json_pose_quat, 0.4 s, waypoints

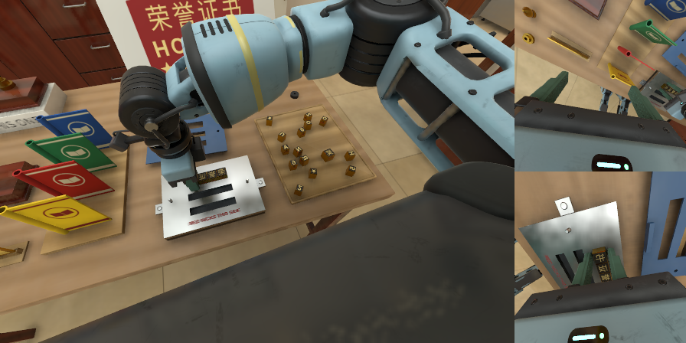R 458 35 36, 1 0 -100, 100 -7 1, 29. L 450 350 233, 0 0 -100, 20 -98 0, 110. Base. Head -20 58. Camera 202 -24 421, 49 -18 -85, -35 -94 0
{"right": {"position": [0.458, 0.035, 0.036], "rotation": [0.003, 0.732, 0.682, 0.004], "gripper": 0.029}, "left": {"position": [0.450, 0.350, 0.233], "rotation": [0.002, -0.995, -0.101, -0.001], "gripper": 0.110}, "base": [0.000, 0.000, 0.000], "head": [-0.353, 1.015]}

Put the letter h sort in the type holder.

{"right": {"position": [0.457, 0.026, 0.058], "rotation": [0.002, 0.720, 0.694, 0.004], "gripper": 0.025}, "head": [-0.352, 1.014]}
